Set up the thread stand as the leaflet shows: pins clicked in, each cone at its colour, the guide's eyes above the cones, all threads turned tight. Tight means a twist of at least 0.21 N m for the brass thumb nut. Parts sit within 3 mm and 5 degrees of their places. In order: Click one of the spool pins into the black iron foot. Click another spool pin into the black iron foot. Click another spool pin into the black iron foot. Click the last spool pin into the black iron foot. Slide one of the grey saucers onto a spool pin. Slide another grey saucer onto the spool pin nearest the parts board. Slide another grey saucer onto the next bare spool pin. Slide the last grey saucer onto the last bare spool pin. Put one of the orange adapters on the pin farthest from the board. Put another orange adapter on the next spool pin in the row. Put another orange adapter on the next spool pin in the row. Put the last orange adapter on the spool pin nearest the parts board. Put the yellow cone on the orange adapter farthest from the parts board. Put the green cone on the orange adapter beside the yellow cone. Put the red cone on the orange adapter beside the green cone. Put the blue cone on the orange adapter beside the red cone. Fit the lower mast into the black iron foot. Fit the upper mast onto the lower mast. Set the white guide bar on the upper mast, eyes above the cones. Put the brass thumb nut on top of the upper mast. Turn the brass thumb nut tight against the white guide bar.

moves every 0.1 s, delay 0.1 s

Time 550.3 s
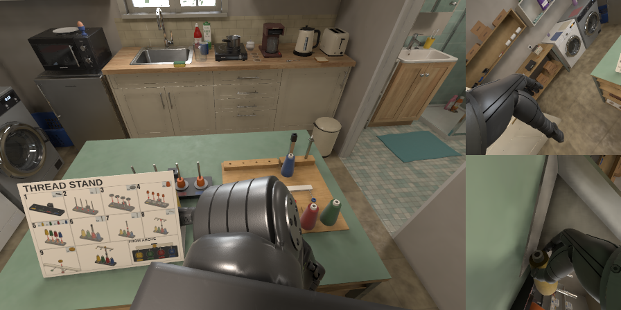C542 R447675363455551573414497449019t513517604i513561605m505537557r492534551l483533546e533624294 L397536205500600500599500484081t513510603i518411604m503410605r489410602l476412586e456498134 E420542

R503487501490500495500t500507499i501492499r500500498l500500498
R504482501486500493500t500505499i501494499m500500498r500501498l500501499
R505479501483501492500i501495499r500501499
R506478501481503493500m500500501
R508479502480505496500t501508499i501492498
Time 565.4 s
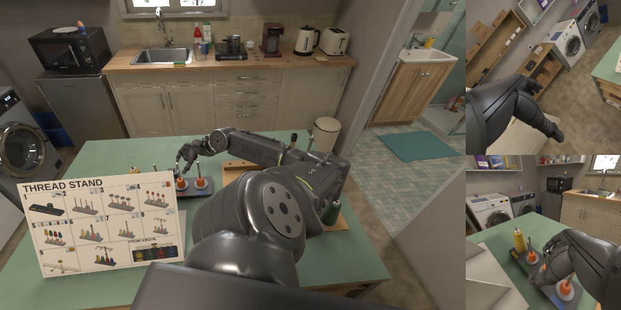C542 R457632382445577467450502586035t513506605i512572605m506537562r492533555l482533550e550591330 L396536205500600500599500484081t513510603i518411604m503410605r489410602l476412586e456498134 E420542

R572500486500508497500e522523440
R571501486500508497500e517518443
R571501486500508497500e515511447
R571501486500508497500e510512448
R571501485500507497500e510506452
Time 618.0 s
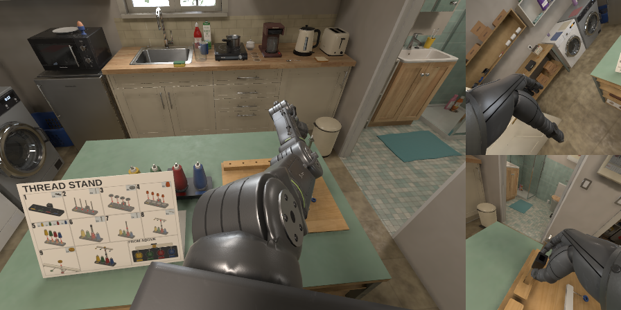C542 R562639434497594534599500511020t513517604i513562606m505537563r492534556l482533551e536591340 L396536204500600500599500484081t513510603i518411604m503410605r489410602l476412586e456498134 E420542

Ri500494500
Rt500504500i500495500
Rt500500499i500498500
Rt500505499i500494498m500500499r500500499l501500499
Rt501511497i502488496m500500497r500500497l501500498
Rt501515496i502485495
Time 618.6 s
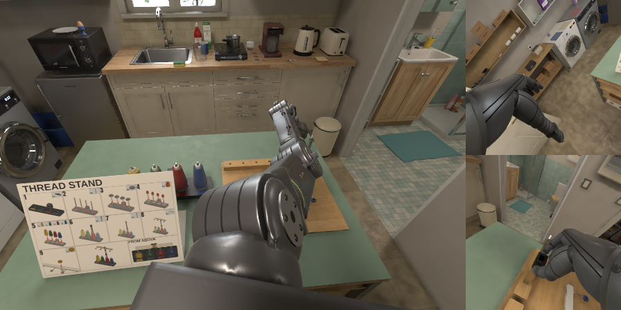C542 R562639434497594534599500511009t513523604i513554605m505537563r492534556l482533550e536591340 L396536204500600500599500484081t513510603i518411604m503410605r489410602l476412586e456498134 E420542

Rm500500497l501500498
Rt501514496m500500497r500500498l501500498
Rr500500498
Rm500500497r500500498l500500498
Rr500500498l500500498
hold
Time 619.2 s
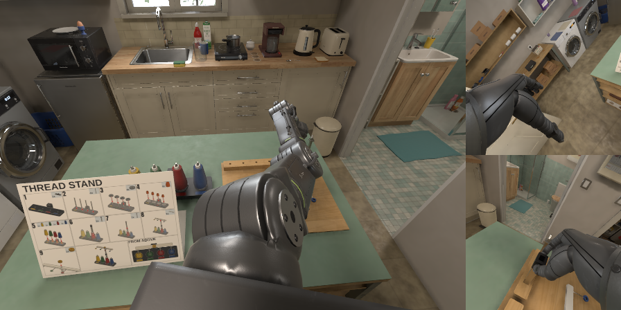C542 R562639434496594534599500511007t512524604i513552605m506537557r492533551l483533546e536591340 L396536204500600500599500484081t513510603i518411604m503410605r489410602l476412586e456498134 E420542

Rm500500498r500500498l501499500
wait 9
R501496498
R501493498
R500486498
R500481498
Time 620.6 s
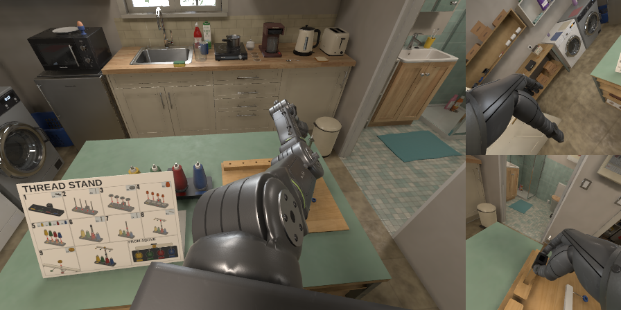C542 R562638433496594534599500510007t512524604i513552605m506537554r492533550l483532546e536591340 L396536204500600500599500484081t513510603i518411604m503410605r489410602l476412586e456498133 E420542

R500474499
R501472499
R501473498503501499500
R499477497506500497500
R494484496510498496500
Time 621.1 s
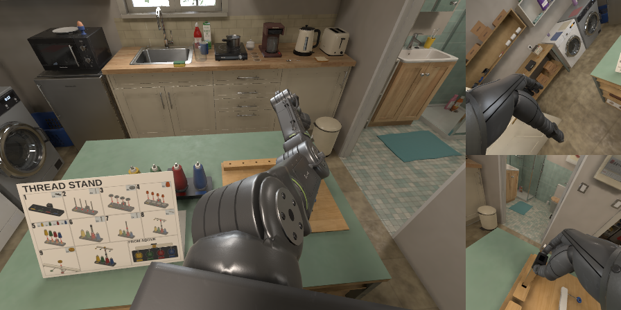C542 R562628433497593535599499510007t512524604i513552605m506537554r492533550l483532546e539589339 L396536204500600500599500484081t513510603i518411604m503410605r489410602l476412586e456498133 E420542

R487489495511495495500e513514482
R474495493510490496500e512517479
R461497491507486497500e510517479
R449499489504482498500e507516482
R441499488501479499500e504513485
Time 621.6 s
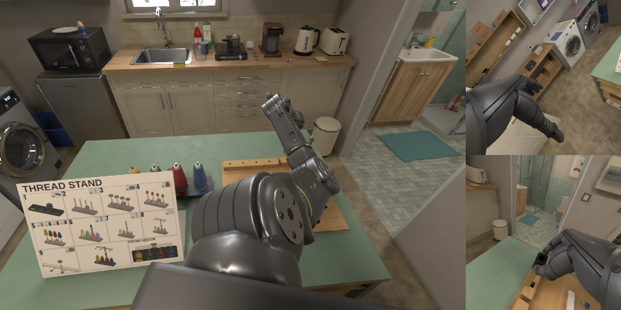C542 R552624432498588547597491521007t512524604i513552605m506537554r492533550l483532546e544595332 L396536204500600500599500484081t513510603i518411604m503410605r489410602l476412586e456498134 E420542

R437500488500477499500e502510488
R436500488499476499500e500508492
R436500488499476499500e499506495
R435499488499477499500e498504498
R435499488499477499500e497502501
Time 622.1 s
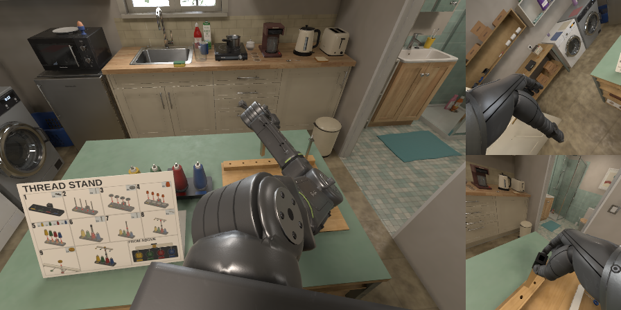C542 R526625427485588545585489551007t512524604i513552605m506537554r492533550l483532546e545600327 L397536205500600500599500484081t513510603i518411604m503410605r489410602l476412586e456498134 E420542

R435499488499476499500e495501504
R435499488499476499500e494499506
R435498488499476499500e493498508
R435498488499476499500e491496511
R435498488499476499500e489496513
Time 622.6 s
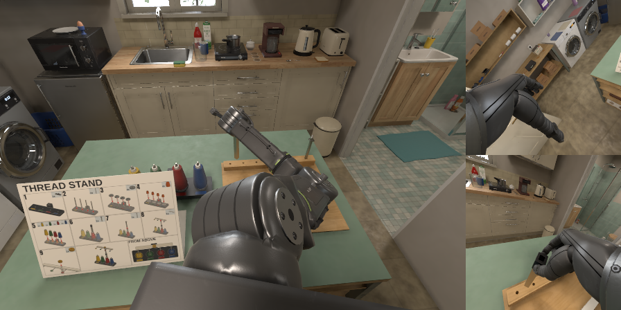C542 R498625422474589537564488576007t512524604i513552605m506537554r492533550l483532546e543600328 L397536205500600500599500484081t513510603i518411604m503410605r489410602l476412586e456498134 E420542

R435499488498477499500e487494515
R435498488498477499500e485492517
R436498489497477499500e482489520
R437497489496477499500e480487522
R438497490495477498500e477485524
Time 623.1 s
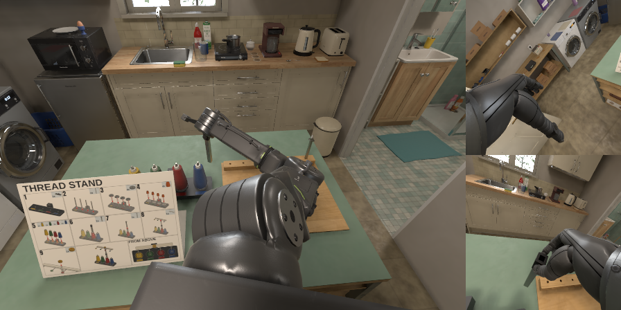C542 R470625416466591524535489593007t512525604i513552605m506537554r492533550l483532546e537598335 L397536205500600500599500484081t513510603i518411604m503410605r489410602l476412586e456498134 E420542

R438497490494477498500e474482525
R439498490494477498500e470479526
R440498490494478498500
R448499491495481498500
R457499493495484498500
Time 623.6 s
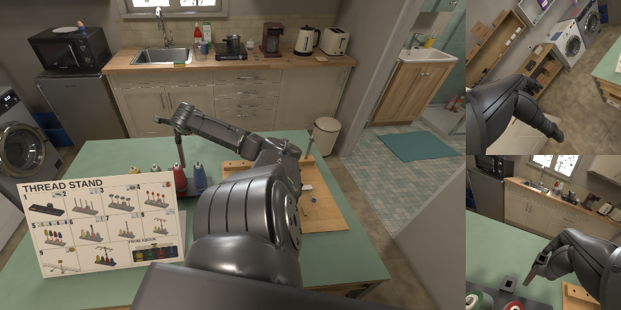C542 R444626411465593505503496600007t512524604i513552605m506537554r492533550l483532546e526590345 L397536205500600500599500484081t513510603i518411604m503410605r489410602l476412586e456498133 E420542

R471500495497489499500
R483500497498493500500
hold
hold
hold
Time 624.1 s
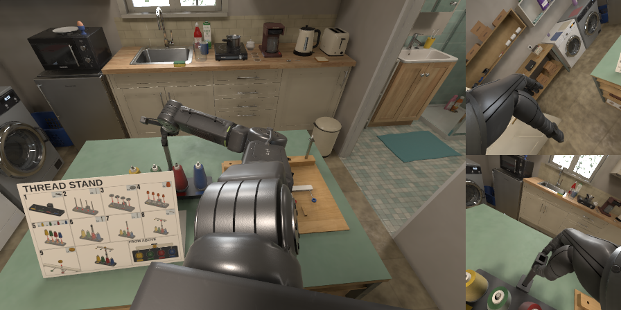C542 R434627409466594496490500600007t512524604i513552605m506537554r492533550l483532546e518586349 L397536204500600500599500484081t513510603i518411604m503410605r489410602l476412586e457498133 E420542

hold
R500498499
hold
hold
hold
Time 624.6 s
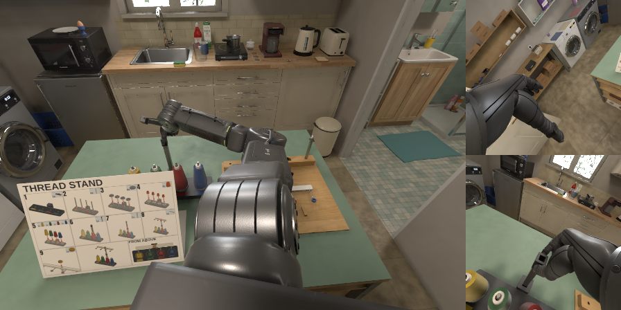C542 R434626409466594496490500600007t512524604i513552605m506537554r492533550l483532546e517586349 L397536204500600500599500484081t513510603i518411604m503410605r489410602l476412586e457498133 E420542

R501499499501499500500
R501501499501498499500
R501503499501498499500
R500505498501498499500
R500505498
R501505498501499500500
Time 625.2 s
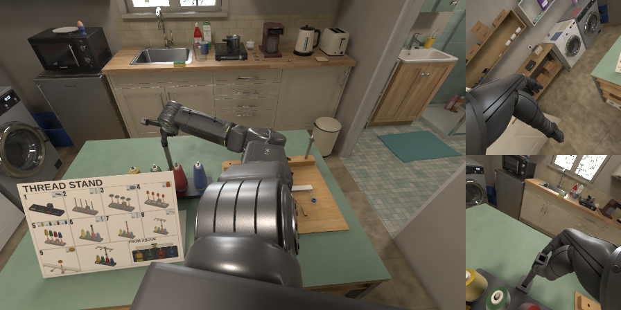C542 R433628409467594497488499599007t512524604i513552605m506537554r492533550l483532546e517586349 L397536204500600500599500484081t513510603i518411604m503410605r489410602l476412586e456498133 E420542

R501503499
R502503499
hold
hold
hold
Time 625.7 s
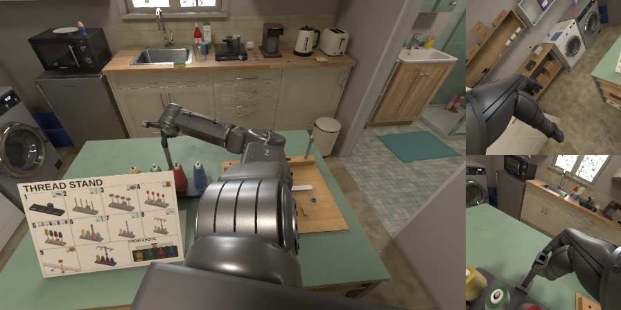C542 R433629410467594497487498599007t513525604i513552605m506537554r492533550l483532546e517586350 L397536205500600500599500484081t513510603i518411604m503410605r489410602l476412586e456498134 E420542

hold
R501500499
R501498499
R501495499
R501493499
R501492499499501501500
R502492498499502501500
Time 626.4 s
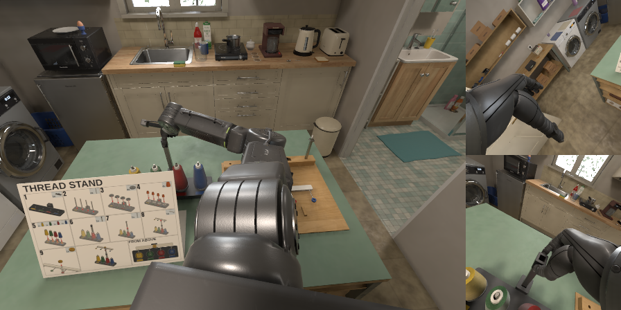C542 R433628409467594497487499599007t512525604i513552605m506537554r492533550l483532546e517586349 L397536205500600500599500484081t513510603i518411604m503410605r489410602l476412586e456498134 E420542

R502494498499503501500
hold
hold
hold
hold
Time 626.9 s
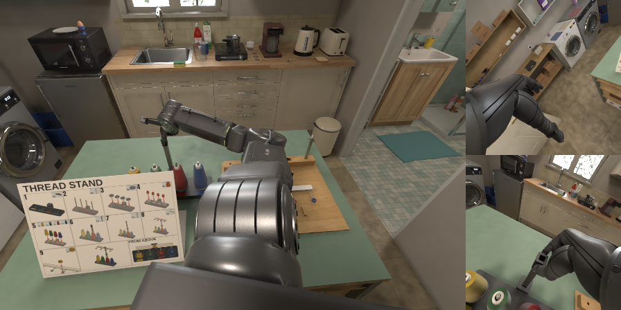C542 R434626410466594497490500600007t512525604i513552605m506537554r492533550l483532546e517586349 L397536204500600500599500484081t513510603i518411604m503410605r489410602l476412586e456498134 E420542

hold
hold
hold
R501499498
R501501498
R501503498
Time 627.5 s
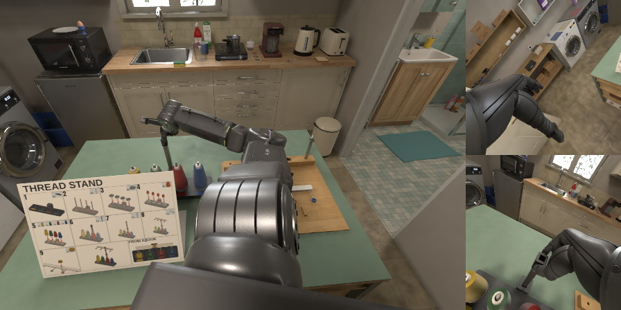C542 R434626409466594497490500600007t512525604i513552605m506537554r492533550l483532546e517586349 L397536204500600500599500484081t513510603i518411604m503410605r489410602l476412586e456498133 E420542

R501505498
R501506498
R502506498
R502504498e501498501
Re500497502
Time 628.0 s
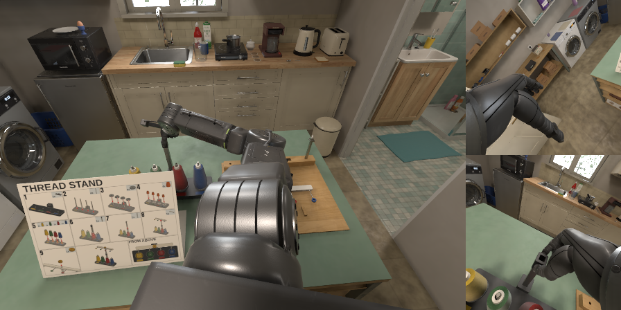C542 R434629409466594497490500600007t512525604i513552605m506537554r492533550l483532546e517587349 L397536204500600500599500484081t513510603i518411604m503410605r489410602l476412586e457498133 E420542

R501500499
hold
hold
R501499499500500499500
hold
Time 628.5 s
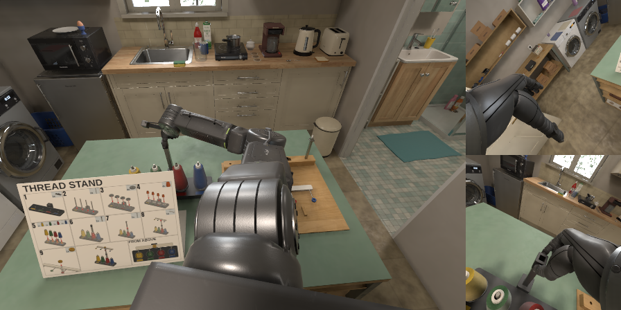C542 R434630409466594497490500600007t512525604i513552605m506537554r492533550l483532546e517586349 L397536204500600500599500484081t513510603i518411604m503410605r489410602l476412586e457498133 E420542

hold
R501498498
hold
R501499498
R501501499
R501505499
R501509499
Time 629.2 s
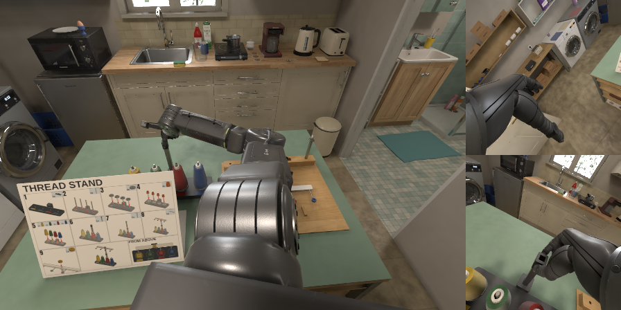C542 R434630409467594497490500600007t512525604i513552605m506537554r492533550l483532546e517586349 L397536204500600500599500484081t513510603i518411604m503410605r489410602l476412586e457498133 E420542

R501513498
R501515498
R501515498
R501513498
R501510498
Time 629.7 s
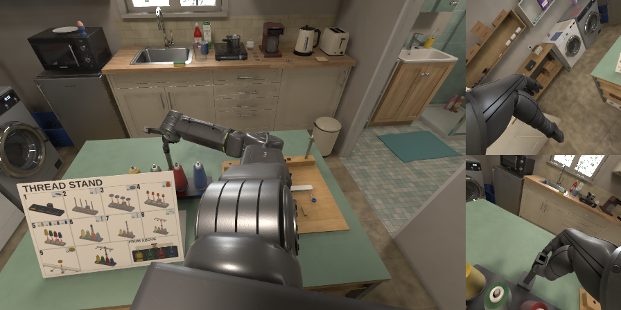C542 R434636409467594497490500600007t512525604i513552605m506537554r492533550l483532546e516589348 L397536204500600500599500484081t513510603i518411604m503410605r489410602l476412586e457498133 E420542

R501507499
hold
hold
hold
hold
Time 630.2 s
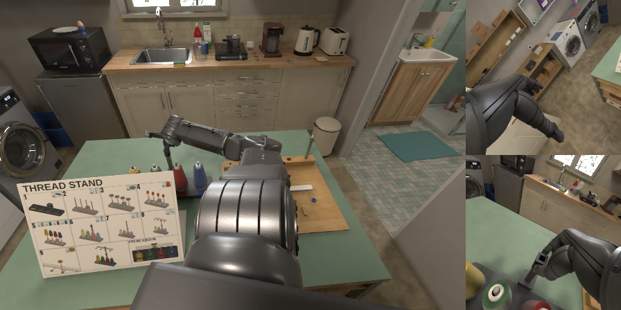C542 R434639409467594497490500600007t512525604i513552605m506537554r492533550l483532546e515590348 L397536204500600500599500484081t513510603i518411604m503410605r489410602l476412586e457498133 E420542

Rt501507498i501493498l499500500
Rt501500500i500499500l500500501
Rt500499500i500501500l501500500
Rt500499500i500502500l501500500
Rt500498500i500502500
Rt500497500i500502500
Rt500493500i500508500m500500502r500500502l500500501
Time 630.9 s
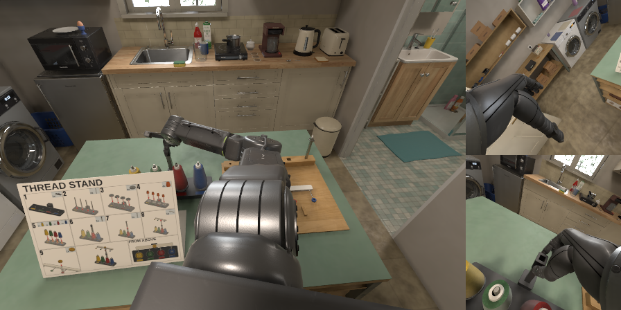C542 R434639409467594497490500600011t512522604i513555605m506537554r492533549l483532546e515590348 L397536205500600500599500484081t513510603i518411604m503410605r489410602l476412586e456498134 E420542

Rm500500503r500500503
Rm500500505l500501503
Rm500500505
Ri500501500m500500505r500500502
Rl500500501
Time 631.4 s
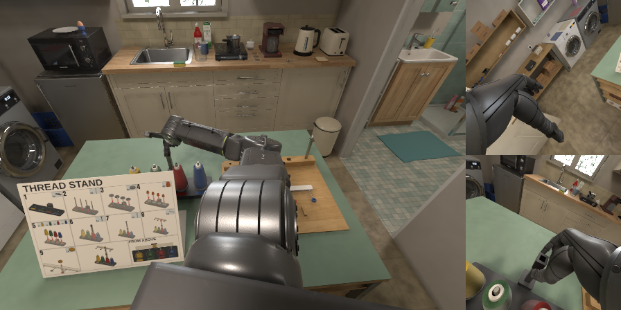C542 R434639409467594497490500600021t512516604i513562605m506537560r492533552l482533549e515590348 L397536205500600500599500484081t513510603i518411604m503410605r489410602l476412586e456498134 E420542

Rr500500502l500500501
R501497499l500500501
R501494499
R501489498r500500501
R505485498501501501500
R512483499501503501500
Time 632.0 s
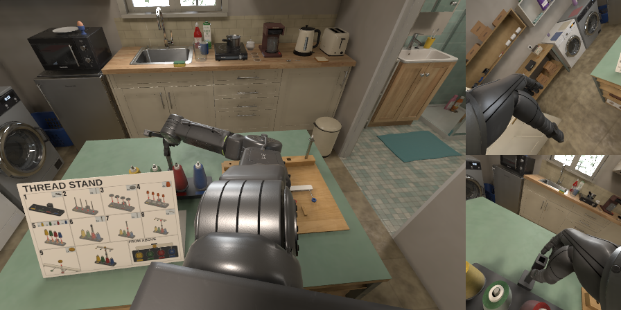C542 R434638409467594497490500600021t512515604i513563605m506537562r492533555l482533550e516590348 L397536205500600500599500484081t513510603i518411604m503410605r489410602l476412586e457498134 E420542

R524486501501506502500
R537492502502510503500
R550498503503515504500
R560502504504518504500e538516476
R567505505504520504500e538517472
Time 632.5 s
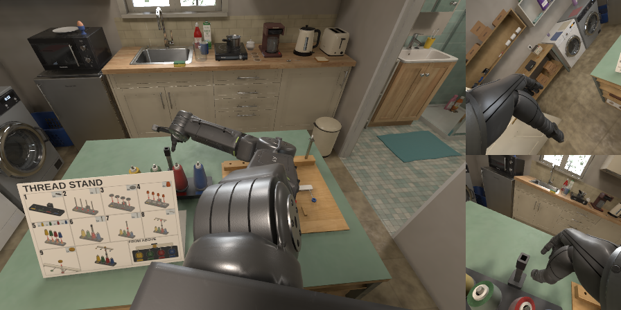C542 R444633410463593502500498600021t512515604i513563605m506537562r492533555l482533550e525591345 L397536205500600500599500484081t513510603i518411604m503410605r489410602l476412586e457498134 E420542

R569507505504520504500e536517470
R569508505504520504500e532518468
R569508504504520504500e529517468
R569508504505521504500e526515468
R569508504505521505500
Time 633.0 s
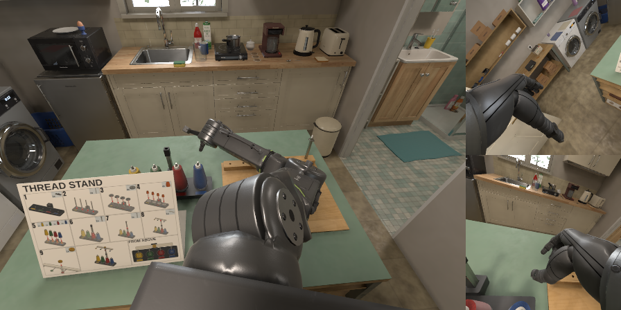C542 R472636414460590518529494596021t512515604i513563605m506537562r492533555l482533550e539598333 L397536205500600500599500484081t513510603i518411604m503410605r489410602l476412586e456498134 E420542

R569509504505521505500
R568509504504520505500
R568509504504520504500e513510474
R568508505504520504500e511508477
R568508505505521505500e508508479
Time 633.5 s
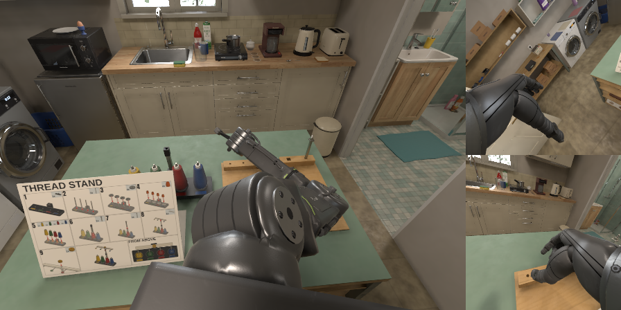C542 R500639417462586535556491583021t512515604i513563605m506537562r492533555l482533550e548604320 L397536205500600500599500484081t513510603i518411604m503410605r489410602l476412586e456498134 E420542

R568509505505521505500e505508481
R568509504505521505500e502508484
R567509504504521504500e500507488
R567509504504521504500e499506492
R566509505504521504500e498504497
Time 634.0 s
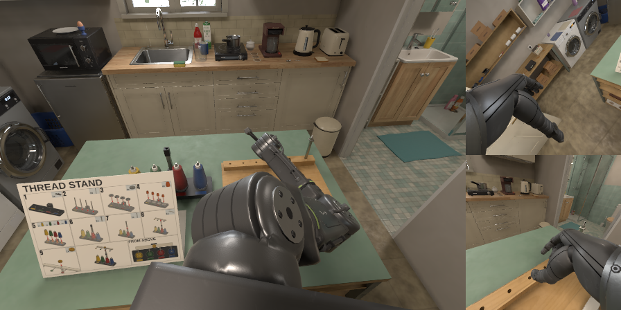C542 R529643421468580550578492562021t512515604i513563605m506537562r492533555l482533550e550606313 L397536205500600500599500484081t513510603i518411604m503410605r489410602l476412586e456498134 E420542

R566509505504521505500
R566509505504520505500
R566509505504520505500
R567509505505520504500
R563508505505520504500
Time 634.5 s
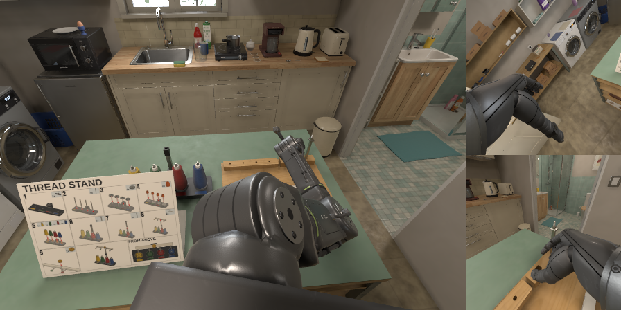C542 R557646424479576562593495537021t512515604i513563605m506537562r492533555l482533550e549607313 L397536205500600500599500484081t513510603i518411604m503410605r489410602l476412586e456498134 E420542

R557507504504519504500e494491520
R546506503503515503500
R533504502502511502500
R519503501501507501500
R509501500
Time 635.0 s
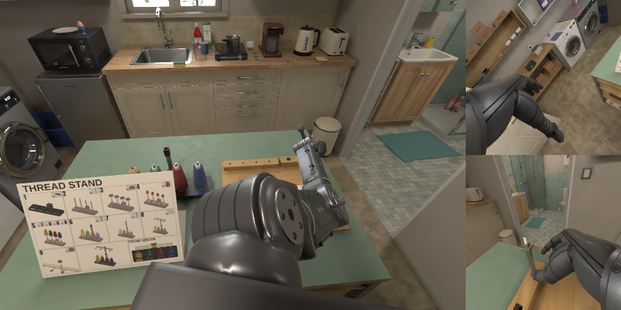C542 R580649427491571570599499514021t512515604i513563605m506537562r492533555l482533550e547604320 L397536205500600500599500484081t513510603i518411604m503410605r489410602l476412586e456498134 E420542

R503500499
hold
hold
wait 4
R500499501t500502500i500497500
R499500504
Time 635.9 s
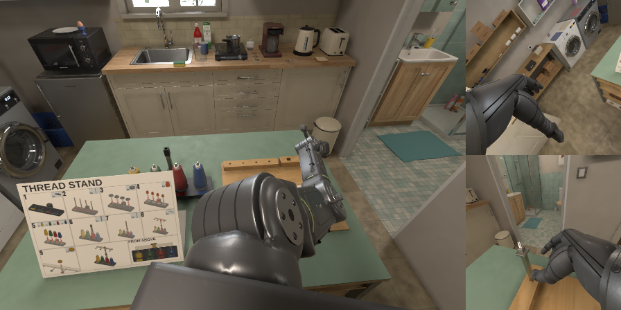C542 R582649427493571570599500511021t512515604i513563605m506537562r492533555l482533550e546603322 L397536205500600500599500484081t513510603i518411604m503410605r489410602l476412586e456498134 E420542

R499501510t501507499i501493499m500500499r500501499l500500499
R498502514t500503500i500498500m499500500r500501500l500500501
R498502516t500504499i500495499l500500499
R498500515t500499501i499501501m500500501l500500501
R499499511500501500500t500502500i500497500m501500500l501500500
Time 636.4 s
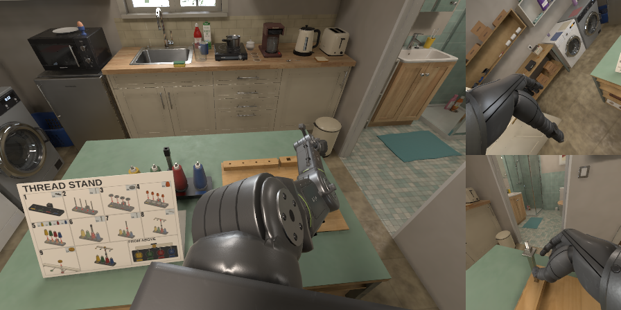C542 R582650432492571570599500511014t513520604i513558605m505537562r492534555l482533550e543600328 L397536205500600500599500484081t513510603i518411604m503410605r489410602l476412586e456498134 E420542

R499499506t500499501i500502501l500500501
R500499502
Ri500502500m499500500
hold
hold
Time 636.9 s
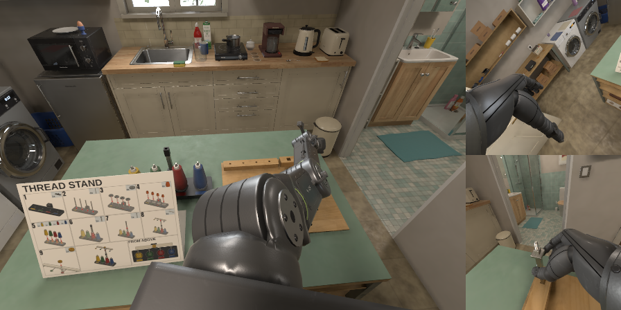C542 R581650435493571570599500510015t513520605i513558606m506537562r492534555l482533550e540597333 L396536204500600500599500484081t513510603i518411604m503410605r489410602l476412586e456498134 E420542

R500499499
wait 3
Rt500504500i499497500
Rt500506500i500492500
Rt500506500i500490500
Rt500505500i500494500
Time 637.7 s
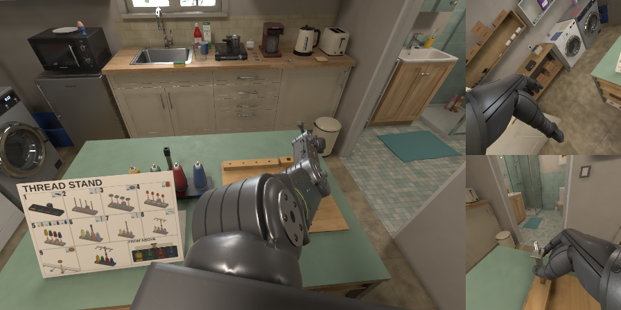C542 R581650435493571570600500510009t513524605i513554606m505537562r492534555l482533551e540597333 L396536205500600500599500484081t513510603i518411604m503410605r489410602l476412586e456498134 E420542

Rt500505500i500496500
Rt500502500
Rt500505498i501493498l500500499
Rt501510497i502488496m500500497r500500498l501500498
Rt501512496i502487495
